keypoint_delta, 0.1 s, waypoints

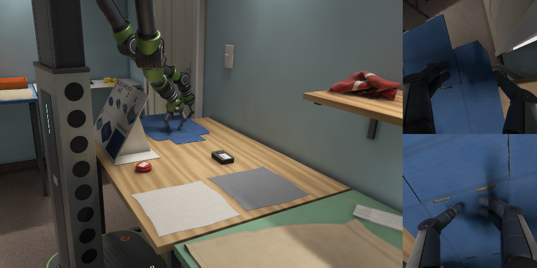R -120 518 1643, 0 100 0, -96 0 -28, 26, tips 0 -21 145, 12 22 147, -12 22 147. L -109 518 1888, -34 90 27, 94 31 15, 77, tips 0 51 145, 12 -44 147, -12 -44 147. Base. Camera 537, 1 32 95, 100 -3 0

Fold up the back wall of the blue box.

R500510499503500501495500498t500497502i500499500m500500500 L497494495483496495513504501t500492500i500500500m500500500 B500500500
